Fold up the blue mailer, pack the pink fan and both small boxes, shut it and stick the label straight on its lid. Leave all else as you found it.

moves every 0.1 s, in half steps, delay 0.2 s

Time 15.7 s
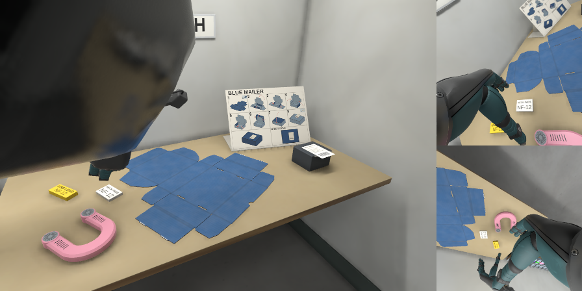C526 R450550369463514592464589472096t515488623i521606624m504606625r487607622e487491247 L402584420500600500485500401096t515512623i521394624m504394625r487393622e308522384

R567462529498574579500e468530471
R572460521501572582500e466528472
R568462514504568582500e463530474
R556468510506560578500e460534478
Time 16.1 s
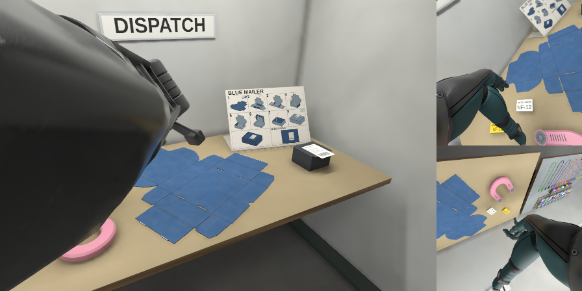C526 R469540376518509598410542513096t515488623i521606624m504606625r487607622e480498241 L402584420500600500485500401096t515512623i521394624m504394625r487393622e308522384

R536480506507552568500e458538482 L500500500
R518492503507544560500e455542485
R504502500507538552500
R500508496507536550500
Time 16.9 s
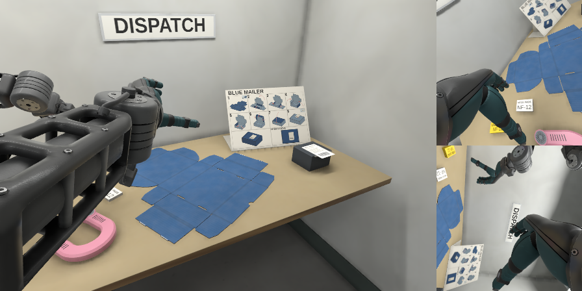C526 R479541373557539572438463569096t515488623i521606624m504606625r487607622e460514234 L402584420500600500485500401096t515512623i521394624m504394625r487393622e308522384

R508534464501538547500
R507536458499538548500e436514481
R507540451498538546500e441506480
R505542447497538544500
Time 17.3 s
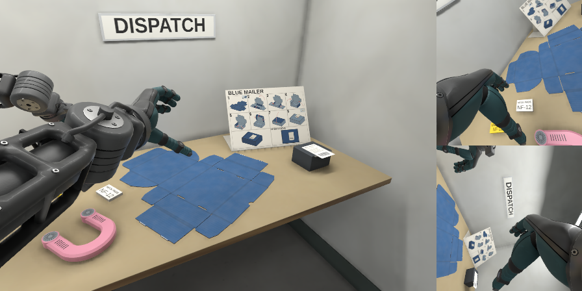C526 R480548365557558558472448580096t515488623i521606624m504606625r487607622e446518230 L402584420500600500485500401096t515512623i521394624m504394625r487393622e308522384

R502546442496538543500
R500546439495538541500
R495546435494536536500
R491544433493536535500e433492483
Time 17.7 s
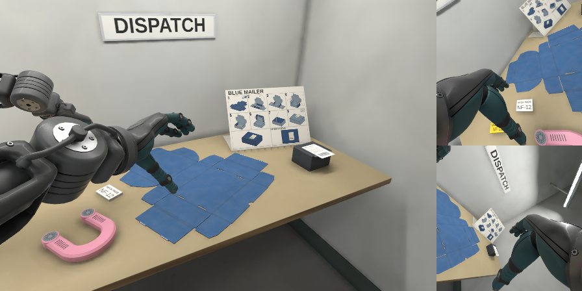C526 R481559352549577541513447584096t515488623i521606624m504606625r487607622e433518225 L402584420500600500485500401096t515512623i521394624m504394625r487393622e308522384

R488544432493536535500
R487542433492534533500
R484538432493532530500
R481536432492530529500
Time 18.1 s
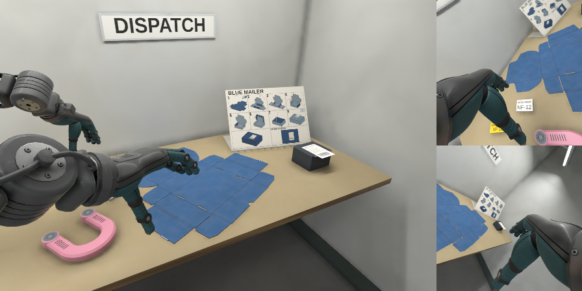C526 R478569336535590525548460578096t515488623i521606624m504606625r487607622e421515221 L402584420500600500485500401096t515512623i521394624m504394625r487393622e308522384

R478534434491530524500
R478530438490528522500e451482493
R477526441492526521500
R478522443493522519500
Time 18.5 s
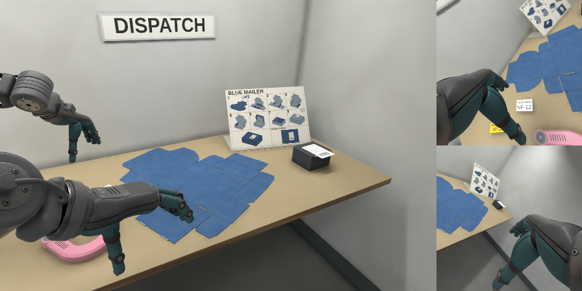C526 R473577321521597514571476567096t515488623i521606624m504606625r487607622e411510218 L402584420500600500485500401096t515512623i521394624m504394625r487393622e308522384

R479520447492520517500
R479516452491520515500
R481514458492518514500
R482512464495514510500
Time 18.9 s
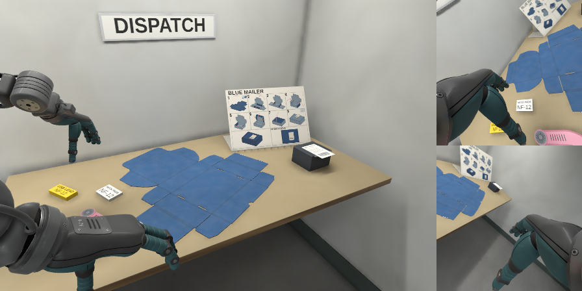C526 R468581309509599506583489555096t515488623i521606624m504606625r487607622e404505216 L402584420500600500485500401096t515512623i521394624m504394625r487393622e308522384

R485508469494512509500
R489506474495510508500
R492506479497508507500
R493504485498506504500
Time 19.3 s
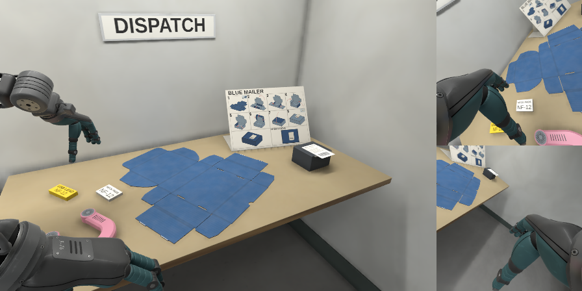C526 R464583301501600501589498546096t515488623i521606624m504606625r487607622e400502215 L402584420500600500485500401096t515512623i521394624m504394625r487393622e308522384

R496502493
R499500498
hold
hold
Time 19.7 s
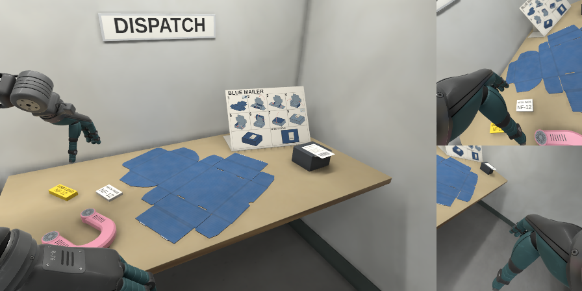C526 R463584300500600500590500545096t515488623i521606624m504606625r487607622e399501215 L402584420500600500485500401096t515512623i521394624m504394625r487393622e308522384

R500500500
B501500503
B503500508
B505500513
B508500519
B511500524
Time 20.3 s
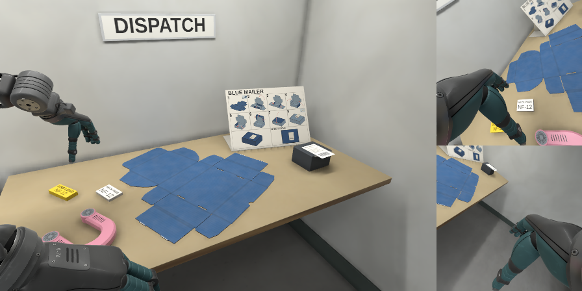C526 R465584302500600500589500547096t515488623i521606624m504606625r487607622e402501216 L401584421500600500487500401096t515512623i521394624m504394625r487393622e308522383

B513499530
B515498535
B518498540
B522498544
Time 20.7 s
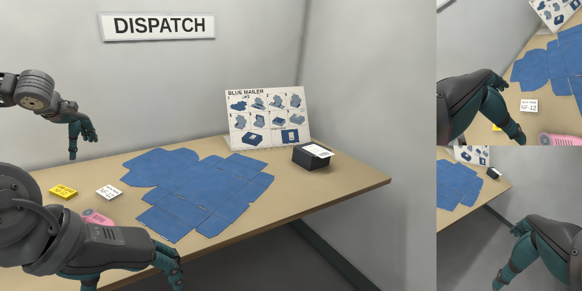C526 R472584311500600500584500554096t515488623i521606624m504606625r487607622e418501221 L399584424500600500496500400096t515512623i521394624m504394625r487393622e309522378

B525497549
B528495554
B531493558
B534490562
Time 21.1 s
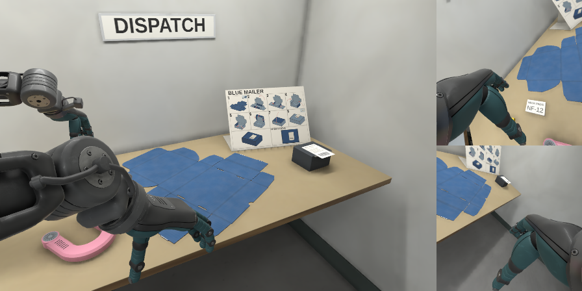C526 R485584329500600500575500566096t515488623i521606624m504606625r487607622e444501231 L395584430500600500511500401096t515512623i521394624m504394625r487393622e314522371

B537488566
B540485569
B542481572
B544478575
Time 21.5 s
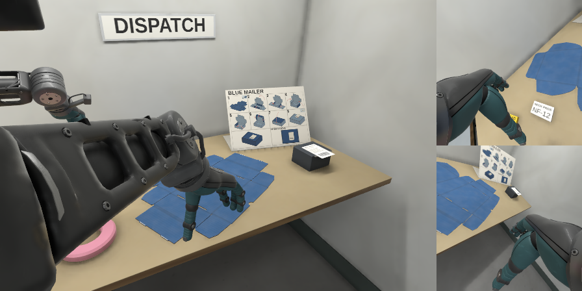C526 R501584354500600500561500579096t515488623i521606624m504606625r487607622e481501249 L393584435500600500530500405096t515512623i521394624m504394625r487393622e325522361

B546474578
B547469580
B547465582
B546461583
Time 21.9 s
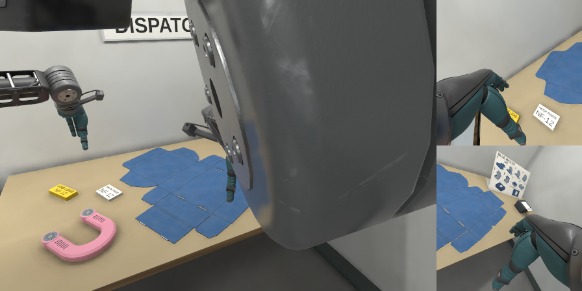C526 R518584384500600500540500591096t515488623i521606624m504606625r487607622e523501278 L394584438500600500552500414096t515512623i521394624m504394625r487393622e345522350

B545457584
B543453585
B540450586
B537448586
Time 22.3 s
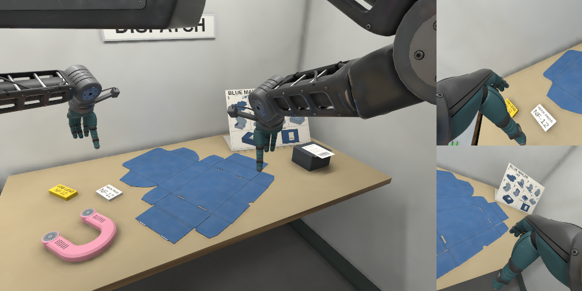C526 R536584421500600500513500599096t515488623i521606624m504606625r487607622e565501315 L402584437500600500574500433096t515512623i521394624m504394625r487393622e375522340

B533446585
B529444585
B525443584
B520444583
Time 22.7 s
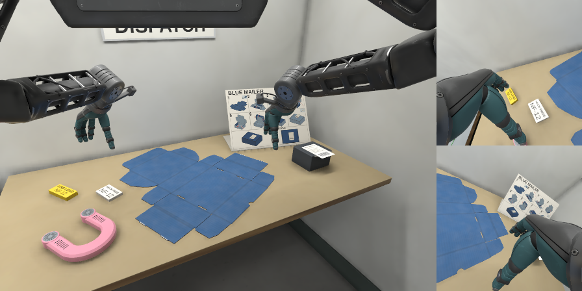C526 R545584447500600500490500599096t515488623i521606624m504606625r487607622e601501357 L411584432500600500587500451096t515512623i521394624m504394625r487393622e412522332

B516445581
B512447579
B508449576
B505452573
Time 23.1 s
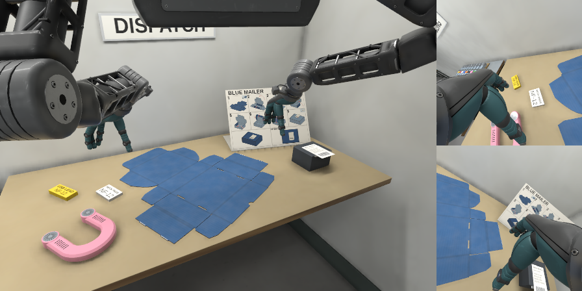C526 R551584474500600500463500593096t515488623i521606624m504606625r487607622e628501398 L426584423500600500597500477096t515512623i521394624m504394625r487393622e450522327

B502455571
B499459568
B498463564
B496466559
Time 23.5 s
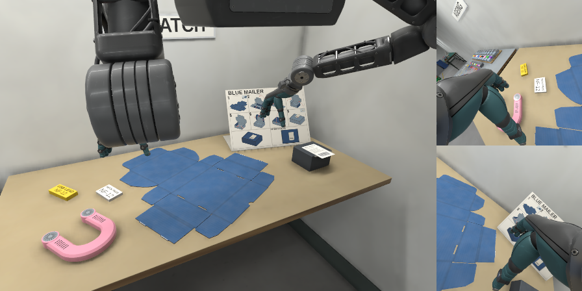C526 R551584489500600500444500583096t515488623i521606624m504606625r487607622e642501433 L440584413500600500600500498096t515512623i521394624m504394625r487393622e484522325

B495470555
B495474552
B494477547
B494480542
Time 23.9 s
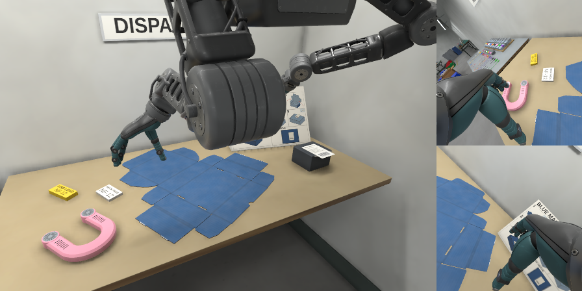C526 R549584497500600500432500574096t515488623i521606624m504606625r487607622e648501459 L450584405500600500599500513096t515512623i521394624m504394625r487393622e510522325

B494484537
B495487532
B496489527
B496491522
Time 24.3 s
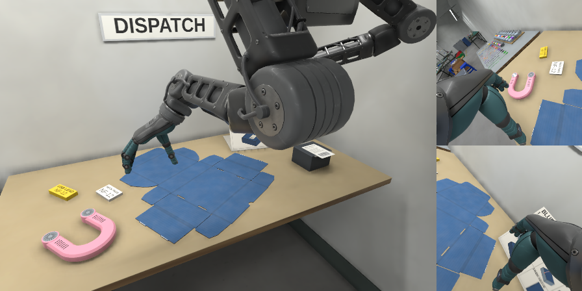C526 R546584501500600500424500565096t515488623i521606624m504606625r487607622e649501475 L458584398500600500597500524096t515512623i521394624m504394625r487393622e528522326

B497494516
B498496510
B499498505
hold
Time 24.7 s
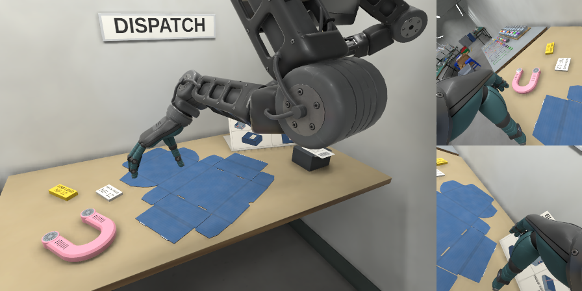C526 R544584503500600500421500561096t515488623i521606624m504606625r487607622e648501481 L462584396500600500596500529096t515512623i521394624m504394625r487393622e535522327

hold
hold
E488503
E461508
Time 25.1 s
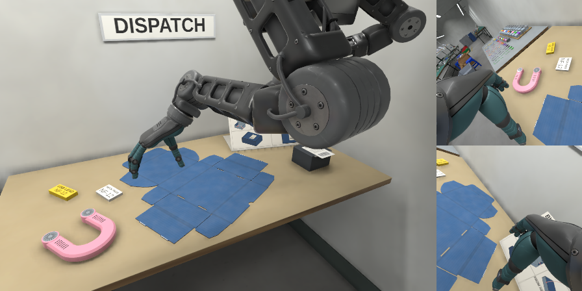C526 R544584503500600500421500561096t515488623i521606624m504606625r487607622e648501482 L462584395500600500596500530096t515512623i521394624m504394625r487393622e536522327

E428515
E404521
E399522
E415519
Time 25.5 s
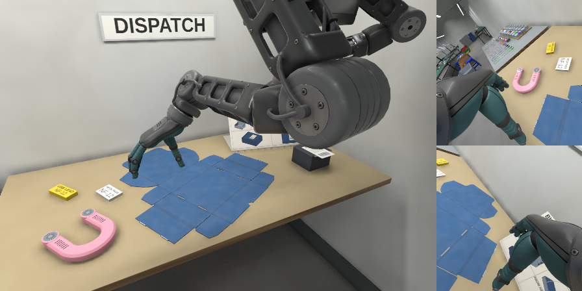C526 R544584503500600500421500561096t515488623i521606624m504606625r487607622e648501482 L462584395500600500596500530096t515512623i521394624m504394625r487393622e536522327

E447512
hold
hold
hold
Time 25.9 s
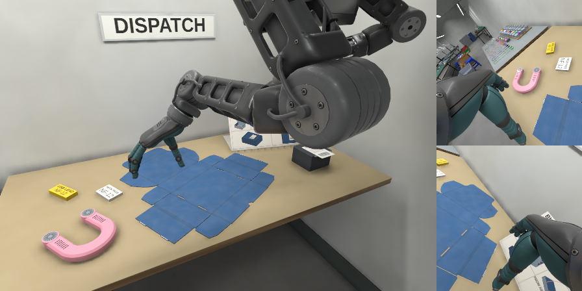C526 R544584503500600500421500561096t515488623i521606624m504606625r487607622e648501482 L462584395500600500596500530096t515512623i521394624m504394625r487393622e536522327

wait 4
Ri499500500m500491500r500498500
Ri497500500m500470494r500475500
Ri495500500m501448474r501445484
Ri495500500m502450454r502441459
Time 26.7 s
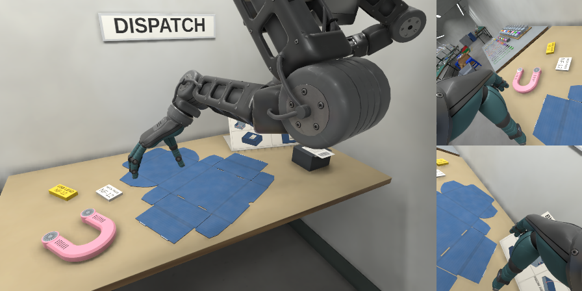C526 R544584503500600500421500561096t515488623i521606624m504600625r487605622e648501482 L462584395500600500596500530096t515512623i521394624m504394625r487393622e536522327

Rm502471458r502463446
Rr501489465
Rr501499485
Rm500499498r501500495
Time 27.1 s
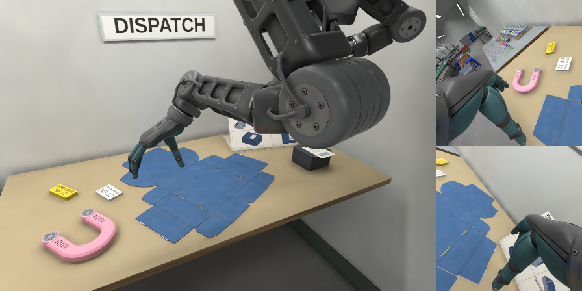C526 R544584503500600500421500561072t515488623i515605624m506544577r489540571e648501482 L462584395500600500596500530096t515512623i521394624m504394625r487393622e536522327

hold
Rm500500499
Lm500503500
Li498500500m500520498r500513502
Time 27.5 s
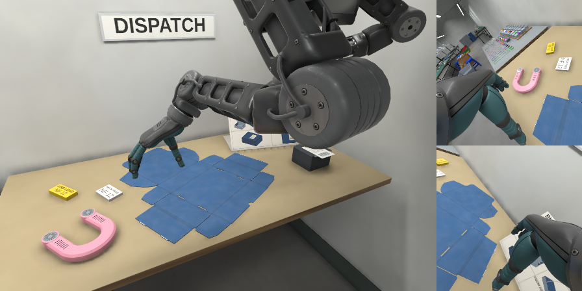C526 R544584503500600500421500561071t515488623i515605624m506543575r490540566e648501482 L462584395500600500596500530096t515512623i521394624m504394625r487393622e536522327

Li496500500m500547483r500540494
Li495500500m502555459r502561468
Lm502538454r503550450
Li498500500m502515468r503523453
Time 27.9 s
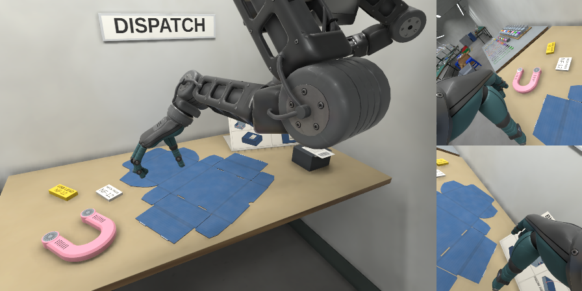C526 R544584503500600500421500561072t515488623i515605624m506544574r490540566e648501482 L462584395500600500596500530079t515512623i517394624m504442607r487437613e536522327

hold
hold
Lm500500499
hold
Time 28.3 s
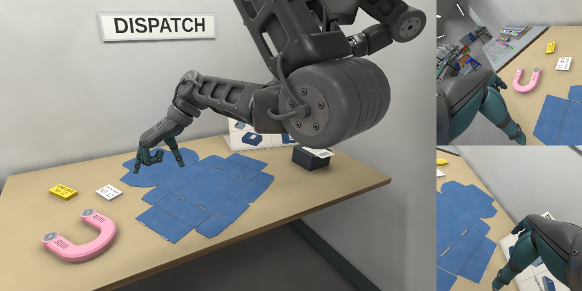C526 R544584503500600500421500561072t515488623i515605624m506544574r490540566e648501482 L462584395500600500596500530072t515512623i515394624m506457575r490460566e536522327

R498502494t500508502i500486502 L502502506502498499500t500492502i500507502
R496512475t500512501i500483498 L508508524505494494500t500488502i500511502e484518512
R493522455501500502500t500512501i500485496 L514516548509488488500t500488501i500513501e464534522
R486532432502500503500t500510498i501487485 L519524568511482484500t500489500i500512500e447548536
R484538419504500505500t500509493i501489485 L526530583513478480500t500491499i500510499e449552552
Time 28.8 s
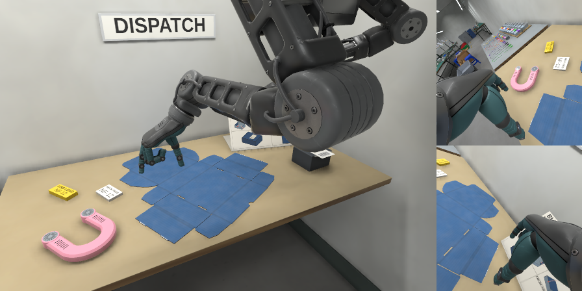C526 R543586498499600501421499561052t515499625i515588622m506544574r490540566e647504476 L464586401505600504594494534055t515501625i515406626m506457574r490460566e532525329

R485540414504498505500t500512485i500497492 L527532588516476478500t500490500i500511500e452550559
R485540414502498503500t500511485i500498496 L528532589516476478500t500489500i500512500e448544557
R485542414502500503500t500507495i500497498 L527532588516476478500t500489500i500512500e443538554
R485542414501500504500t499497502i500500498 L527530588516476478500t500490500i500512500e443532554
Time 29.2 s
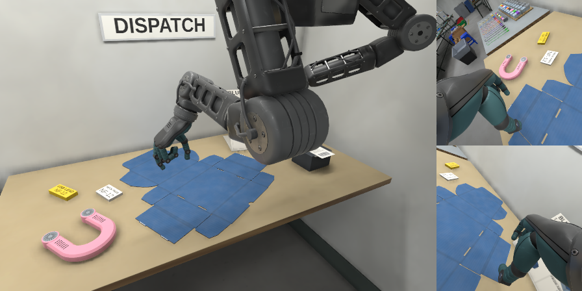C526 R540595480497600503420495560032t516514611i516579610m506544574r490540566e643508457 L471593420518597516584476548036t515489625i515420626m506457574r490460566e521536341

R485540414501500504500t500500499i500499499e473506438 L528532587516476478500t500491500i500505500e444528552
R484540417504500505500t501508495i501494498m500500498r500500499e478516474 L529532588516476478500t500491500i500505500e447522553
R484542417504498505500t501503496i500499500m500499500r499500500e481528505 L527532588516478478500t500497499i500506499e449518552
R485544418502498503500t500503499i501497499m500500499r500500499e478538524 L527536585516478478500i500501500e450512550
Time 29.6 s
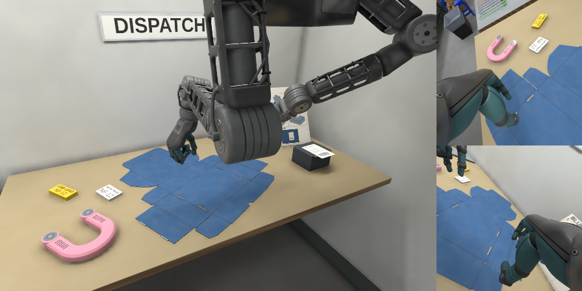C526 R536604461493600505421492561028t516516609i516575607m506544574r490540565e637511443 L477599440529590532569457559019t515477625i516430626m506457574r490460566e509542353

R487552424502500503500t500497499i499504501m500500501r500500501e471544525 L526544581516478478500t500493498i500507498m500500499r500500499e449508549
R490564437502500503500e463548523 L522556571514480482500t499501500i499499500m500499500r499500500e449506542
R493578458e458548517 L514576548509486488500t500496500i500505499m500500499e464504535
R497582480e455548524 L507584525505494494500t500503501i500497501m500500501e488502527
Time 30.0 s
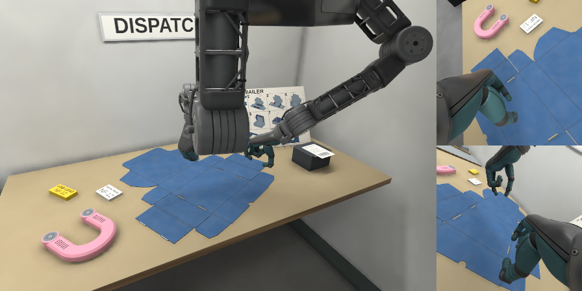C526 R533616444491599507421488560027t516517607i516576607m506543574r490540566e630520447 L484609458536581546551441563012t515473623i516436624m506456574r490460566e498544364

R500568493e463538531 L504570509503498498500t501495499i501504499m500501500r500500499e499500518
R500544500 L504548502t500501501i499498501m500500501r501500500
R500520500 L499522498t500495499i500504499m500500499r501500499
L499506498t499502501i499497501m500499500r500500501
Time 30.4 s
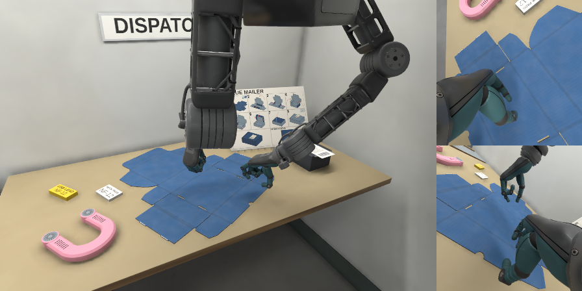C526 R532630442491599508421488560029t516516607i516577607m506543574r490540566e622528452 L485624462537579549547439563010t515472624i516436625m506457574r490460566e496545369

R500500500 Lt500501500
Lm500500501
R500506500 L500506500
R500524500 L502524499
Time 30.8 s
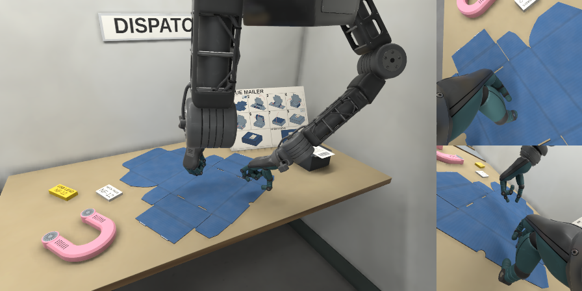C526 R532631442491599507421488560029t516516607i516577607m506543574r490540566e622528452 L485624462537579549548439563013t515473624i515433626m506456574r490460566e496545369

R500540500 L500540500
R502548499 L500548500
R500542500 L499542498
R500522500 L500524497
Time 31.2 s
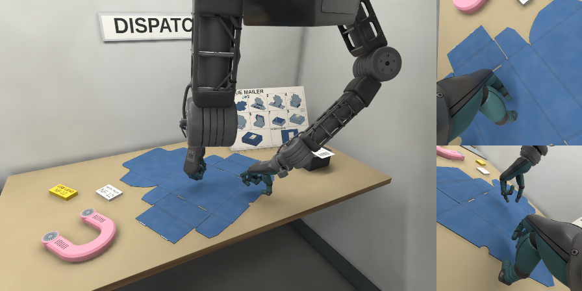C526 R533638441491599507421488560029t516516607i516577607m506543574r490540566e618532453 L485632462537579549548439563013t515473624i515433626m506457575r490460567e496545372

hold
hold
hold
L500502500
L500508500
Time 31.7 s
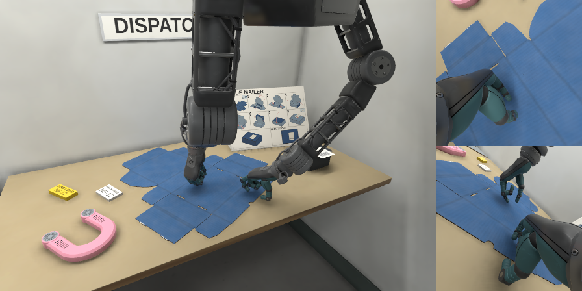C526 R533641441491599507421488560029t516516607i516577607m506543574r490540566e616533453 L485635462537579549548439563013t515473624i515433626m506457575r490460567e497545373

L500512500
L500512500
L501514502
L502514503i499494501
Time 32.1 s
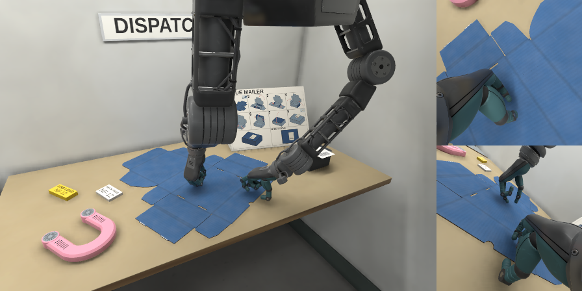C526 R532641441491599507421488560029t516516607i516577607m506543574r490540566e616533453 L485636461537579549548439563011t515473624i515437625m506457575r490460567e497545374

L502514503i499491502
Li499488503
Li498485504
Li498483504
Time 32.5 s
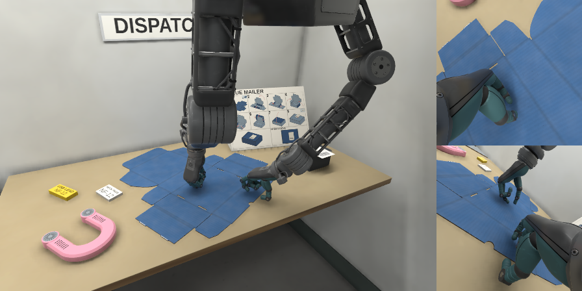C526 R532641441491599507421488560029t516516607i516577607m506543574r490540566e616533453 L484638461536579549548439563008t515473624i516442623m506457575r490460567e497545374

Li498481504
R501500502 Li498480504
L504514502i498478504
L504518502i498477504
Li498474504
L504518505i497471504
Li497469504
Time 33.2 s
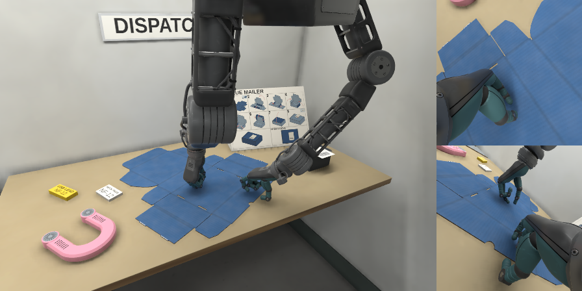C526 R532641441491599507421488560029t516516607i516577607m506543574r490540566e615533453 L484638461536579549548439563008t515473624i516443623m506457575r490460567e497545374

Li497467503
Li497465503
Li497463503
R502500503 Li497462503
R502506503 Li497461502
R501510504 Li497460502
R500510503 Li497459501
R501510502 L504520502
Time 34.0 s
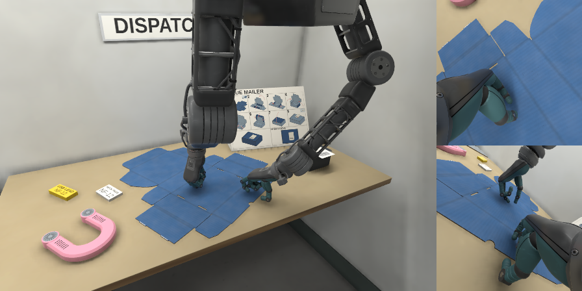C526 R532642441491599507421488560029t516516607i516577607m506543574r490540566e615533453 L484637461536579549548439563009t515473624i516441623m506457575r490460567e497545374

R501510502
R502500503 L503520500
Li498461501
hold
